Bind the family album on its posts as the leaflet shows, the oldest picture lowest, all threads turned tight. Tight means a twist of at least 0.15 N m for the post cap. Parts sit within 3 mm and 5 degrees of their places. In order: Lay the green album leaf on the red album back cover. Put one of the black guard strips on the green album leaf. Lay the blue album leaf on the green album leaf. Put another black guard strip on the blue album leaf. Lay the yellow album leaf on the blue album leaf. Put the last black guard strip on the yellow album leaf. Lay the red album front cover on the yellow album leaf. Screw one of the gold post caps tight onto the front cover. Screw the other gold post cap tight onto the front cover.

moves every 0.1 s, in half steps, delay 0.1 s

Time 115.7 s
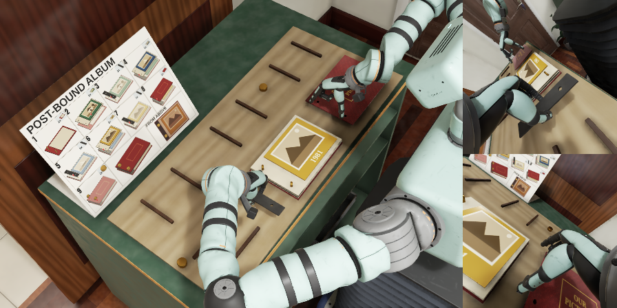C556 R546787480486597481420500560057t513492604i513587605m506536562e624725523 L499789416500600500439500421013t512478604i512442605m505462553e485730327

L558498569
L547502554
L533504540
L521504524500500500500
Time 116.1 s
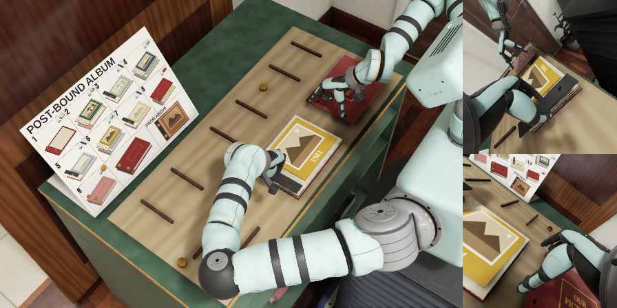C556 R546787480486597481420500560057t513492604i513587605m506536562e624725523 L509790430500600500440500420013t512478604i512442605m505462553e482734341

L511502511
hold
L502498499
hold
hold
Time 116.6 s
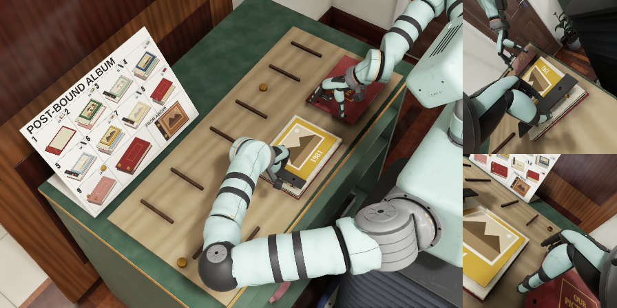C556 R546787480486597481420500560057t513492604i513587605m506536562e625725523 L512791433500600500440500420013t512478604i512442605m505462553e481736346

hold
hold
L500498497
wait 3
L497502500503502498500
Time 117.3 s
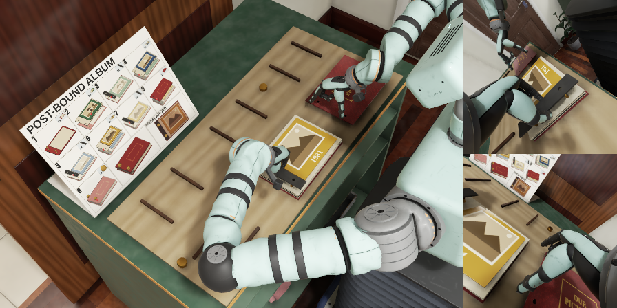C556 R546787480486597481420500560057t513492604i513587605m506536562e625725523 L511791433500600500440500420013t512478604i512442605m505462553e481736345

L494508499505502496500
L496508498
L500504497
L502502496500502500500
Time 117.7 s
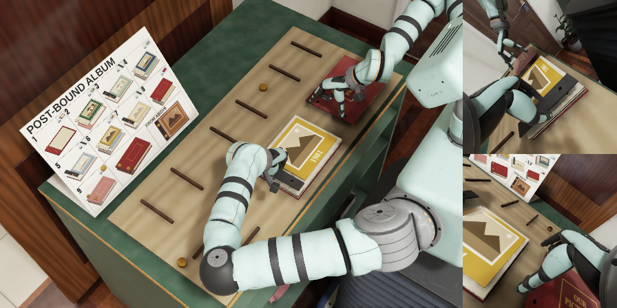C556 R546787480486597481420500560057t513492604i513587605m506536562e625725523 L510793433502600502439503421013t512478604i512442605m505462553e482738344

hold
L504498499
L504498502
L501498502
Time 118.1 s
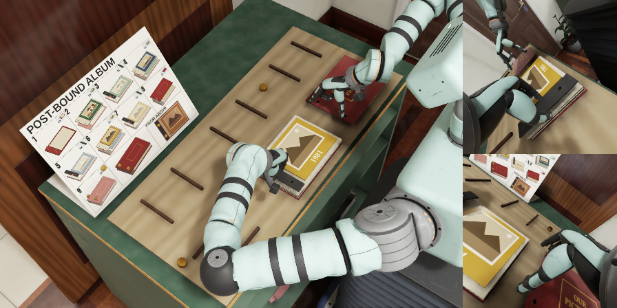C556 R546787480486597481420500560057t513492604i513587605m506536562e625725523 L511794433502600502438503421013t512478604i512442605m505462553e482738344

L498498501
hold
L499498498t500489497i502511497
L499500496
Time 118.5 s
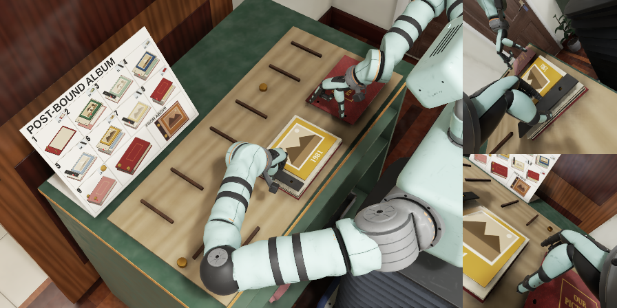C556 R546787480486597481420500560057t513492604i513587605m506536562e625725523 L510794433502600502438503421013t512478604i512442605m505462553e482738345

L501500494
L503498498
L504498499
hold
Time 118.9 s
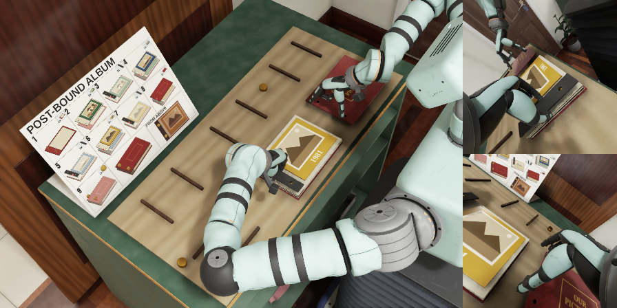C556 R546787480486597481420500560057t513492604i513587605m506536562e625725523 L510794433502600502438503421013t512478604i513442605m505462553e482739344

hold
L500500500
hold
L502500499
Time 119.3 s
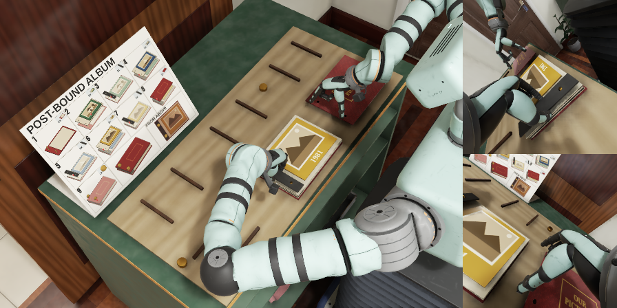C556 R546787480486597481420500560057t513492604i513587605m506536562e625725523 L510795433502600502438503421013t512478604i513442605m505462553e482739345

L502500496
L502500496
L503500498
L504500499
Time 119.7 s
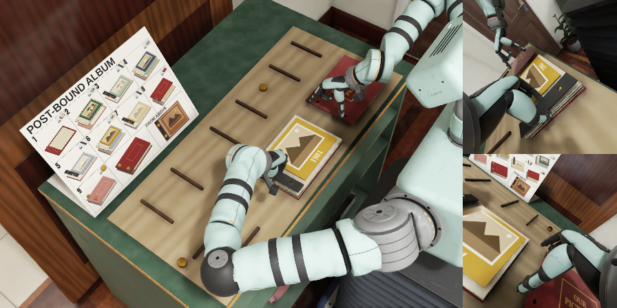C556 R546787480486597481420500560057t513492604i513587605m506536562e625725523 L510795433502600502438503421013t512478604i513442605m505462553e482739344

L503498500
L501500502
L500502500
hold
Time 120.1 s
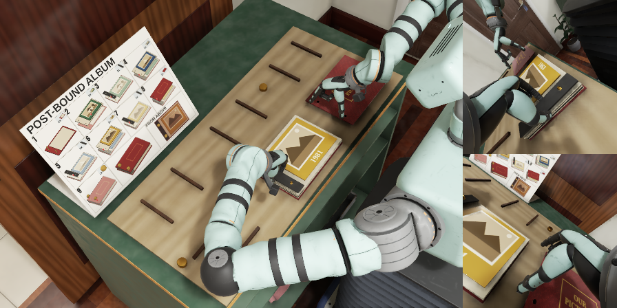C556 R546787480486597481420500560057t513492604i513587605m506536562e625725523 L510796433502600502438503421013t512478604i513442605m505462553e482740345

hold
L500494500
L500492500
L500494497
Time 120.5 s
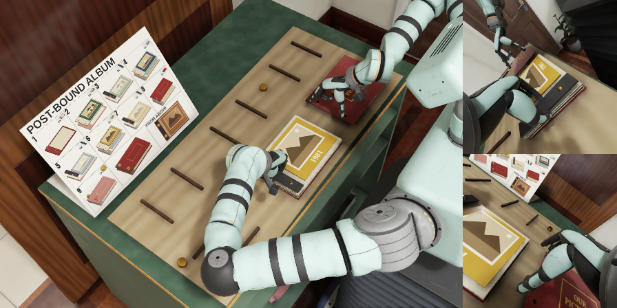C556 R546787480486597481420500560057t513492604i513587605m506536562e625725523 L510796433502600502438503421013t512478604i513442605m505462553e482740345

hold
L503498498
L505500496
L504500499
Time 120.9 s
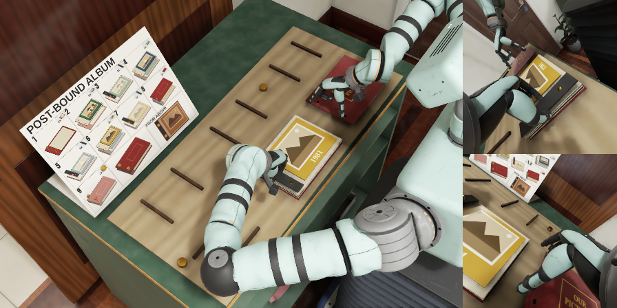C556 R546787480486597481420500560057t513492604i513587605m506536562e625725523 L510795433502600502438503421013t512478604i513442605m505462553e482739345

hold
L502498499
L500500500
hold
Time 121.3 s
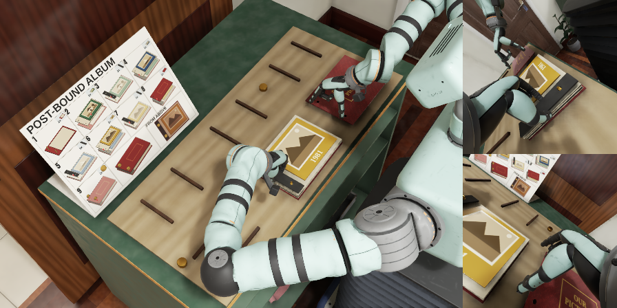C556 R546787480486597481420500560057t513492604i513587605m506536562e625725523 L511796433502600502438503421013t512478604i513442605m505462553e482740345

hold
Lt501490498
hold
hold
hold
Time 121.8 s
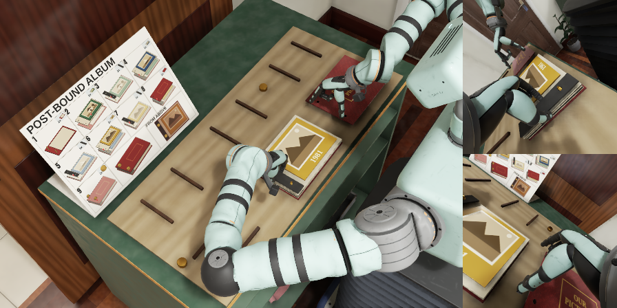C556 R546787480486597481420500560057t513492604i513587605m506536562e625725523 L510796433502600502438503421013t512479604i513443605m505462553e482740345

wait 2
Lt500494499i500505499
Lt500501500i500501500
Li500499500
Lt500501500i500498500
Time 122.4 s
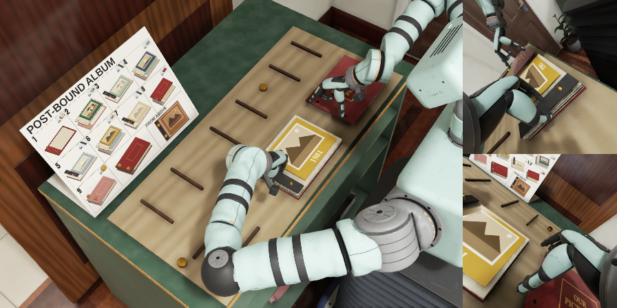C556 R546787480486597481420500560057t513492604i513587605m506536562e625725523 L510796433502600502438503421015t512480605i513443605m505462553e482740345

Lt500501500i500497500
Lt500503500i500496500
Lt500506500i500493501m500501504
Lt500505500i500492501m500500505
